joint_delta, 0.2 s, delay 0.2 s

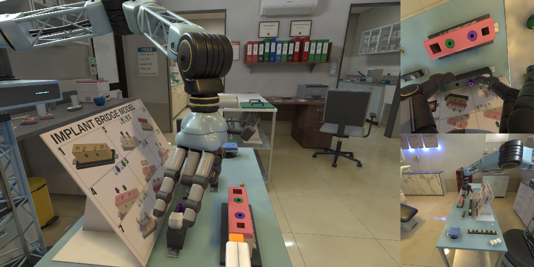R joints -32 75 -66 85 72 68 57, 825 -67 968, 0 -1 -100, -23 -97 1, 41, tips 0 -38 163, 30 125 157, 0 25 160, -30 125 157. Torso joints 651. Camera 917 -481 1224, -23 93 -29, 97 23 -1

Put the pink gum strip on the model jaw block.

R496467535552482459197485t500511495i500500500m500495500r500500500
